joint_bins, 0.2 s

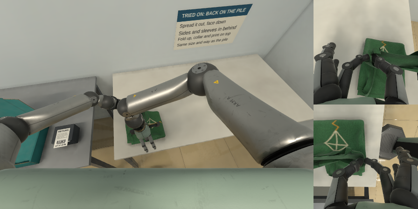R joints 77 -11 -117 85 -75 -11 -8, 369 55 127, 3 -17 -98, -96 -29 2, 0, tips 0 -15 145, 23 78 145, 0 2 147, -23 78 145. L joints 45 46 -76 86 -32 5 131, 550 105 131, 24 -69 -69, -95 -31 -1, 0, tips 0 21 144, 23 -78 145, 0 3 143, -23 -78 145. Torso joints 933. Base. Head 0 57. Camera 125 -1 846, 54 0 -84, 0 -100 0

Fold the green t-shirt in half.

128 128 128 128 128 128 128 0 128 128 128 128 128 128 128 128 128 128 128 128 128 128 128 128 128 128 128 0 128 128 128 128 128 128 128 128 128 128 128 128 128 128 128 128 128 128
